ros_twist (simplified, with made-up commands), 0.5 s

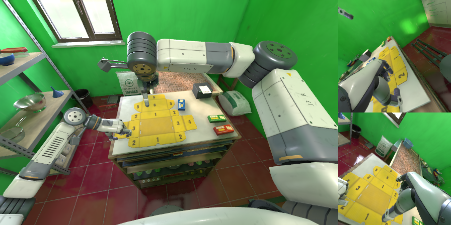R 528 24 280, 0 0 -100, 100 0 0, 72, tips 15 -12 123, 15 105 124, 6 44 74, -10 40 66, -21 39 59. L 470 176 64, 0 -17 -98, -3 98 -17, 28, tips 16 -17 107, 16 -77 108, 6 -44 74, -10 -40 66, -21 -39 60. Base. Head -9 46. Camera 130 -12 573, 69 -10 -72, -15 -99 0

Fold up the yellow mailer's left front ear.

right_twist: {linear: {x: 0.000, y: 0.000, z: 0.000}, angular: {x: 0.00, y: 0.00, z: 0.00}}
right_gripper: {position: 0.072}
right_thumb: {thumb_x: 0.000, thumb_y: 0.000, thumb_z: 0.000}
right_index: {index_x: 0.000, index_y: 0.000, index_z: 0.000}
right_middle: {middle_x: 0.000, middle_y: 0.000, middle_z: 0.000}
right_ring: {ring_x: 0.000, ring_y: 0.000, ring_z: 0.000}
right_little: {little_x: 0.000, little_y: 0.000, little_z: 0.000}
left_twist: {linear: {x: 0.001, y: -0.004, z: -0.006}, angular: {x: 0.00, y: 0.00, z: -0.04}}
left_gripper: {position: 0.028}
left_thumb: {thumb_x: 0.000, thumb_y: 0.000, thumb_z: 0.000}
left_index: {index_x: 0.000, index_y: 0.000, index_z: 0.000}
left_middle: {middle_x: 0.000, middle_y: 0.000, middle_z: 0.000}
left_ring: {ring_x: 0.000, ring_y: 0.000, ring_z: 0.000}
left_little: {little_x: 0.000, little_y: 0.000, little_z: 0.000}
cmd_vel: {linear: {x: 0.000, y: 0.000}, angular: {z: 0.000}}
head: {pan: 0.00, tilt: 0.00}
